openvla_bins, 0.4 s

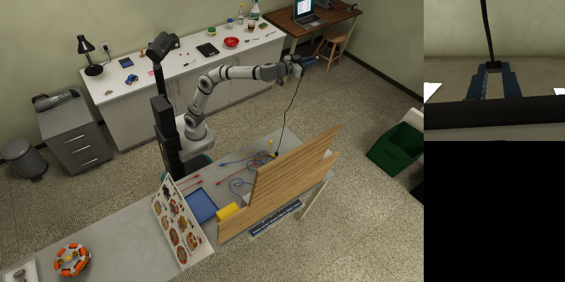R 461 -370 1189, 93 -30 20, -36 -73 58, 20. Base. Camera 1481, -1 -62 -78

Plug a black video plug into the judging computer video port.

76 144 118 123 122 143 0 128 128 128
